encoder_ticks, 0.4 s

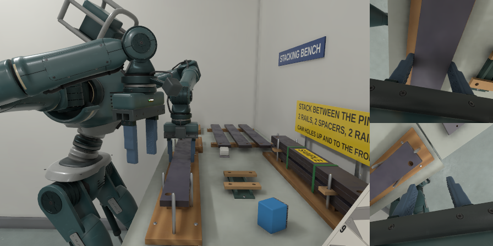R joints 94 87 -75 115 -81 107 45, 347 -413 197, 0 0 -100, -26 -97 0, 56. L joints 106 -4 -107 92 -74 72 8, 366 -97 86, 0 0 -100, 99 13 0, 62. Torso joints 391. Base. Camera 514 -863 335, -17 97 -16, 98 17 -1
3116,3033,1196,3353,1121,3265,2554,56,3249,2005,825,3090,1204,2864,2137,62,391,0,0,2048

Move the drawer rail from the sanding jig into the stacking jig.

3116,3033,1196,3354,1122,3265,2555,56,3209,1989,777,3085,1166,2816,2148,52,391,0,0,2048
